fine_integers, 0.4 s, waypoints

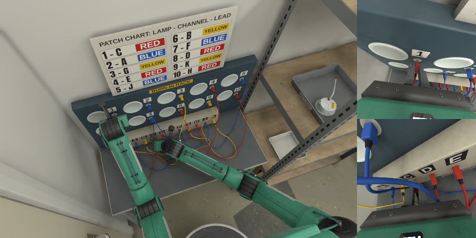R 731 156 841, 64 33 -70, 1 -91 -42, 11. L 779 309 1091, 64 -1 -77, 0 -100 1, 11. Base. Camera 211 210 2031, 45 -16 -88, -32 -95 1
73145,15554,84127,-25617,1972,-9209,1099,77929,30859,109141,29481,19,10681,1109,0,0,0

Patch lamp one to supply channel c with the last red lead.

74526,15510,84112,-25608,1963,-9215,0,79244,30798,109174,29408,32,10830,0,-4,13,1
